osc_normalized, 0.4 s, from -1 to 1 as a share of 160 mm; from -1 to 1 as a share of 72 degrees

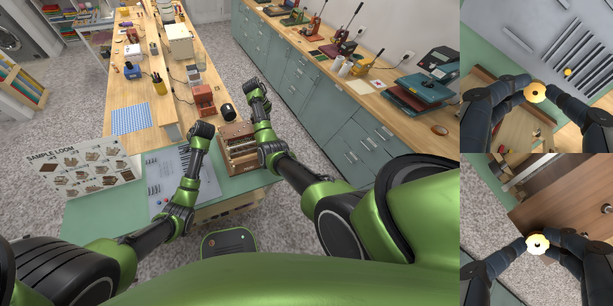R 687 -285 223, 1 2 -100, 32 95 2, 16, tips 0 -18 145, 12 16 145, -12 15 145. L 561 73 194, -1 0 -100, 71 70 -1, 17, tips 0 18 145, 12 -14 146, -12 -18 147. Base. Camera 103 -12 899, 51 -9 -85, -17 -99 0

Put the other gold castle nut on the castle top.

[0.000, 0.000, 0.000, 0.000, 0.000, 0.000, 0.97, 0.000, -0.006, 0.006, 0.000, -0.008, -0.007, 0.000, 0.000, 0.000, 0.345, -0.521, 0.245, -0.006, -0.011, -0.260, 0.97, 0.000, 0.000, 0.000, 0.000, 0.000, 0.000, 0.000, 0.000, 0.000, 0.000, 0.000, 0.000]
